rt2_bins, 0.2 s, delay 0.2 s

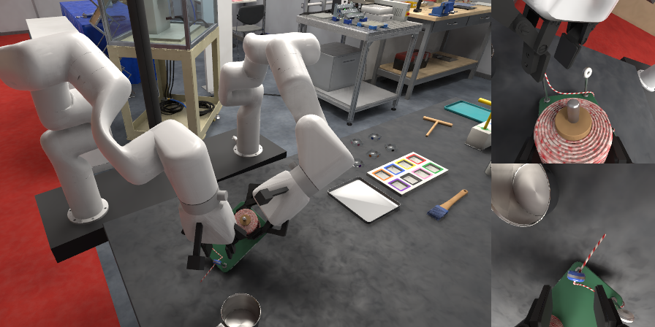R 589 -147 935, 1 20 -98, -74 -66 -14, 44. L 565 -44 931, -29 -74 -61, -92 4 40, 55. Camera 1011 -389 1484, -66 49 -56, 59 81 1

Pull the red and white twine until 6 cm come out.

0 130 125 126 128 128 128 130 128 128 128 128 128 128 113
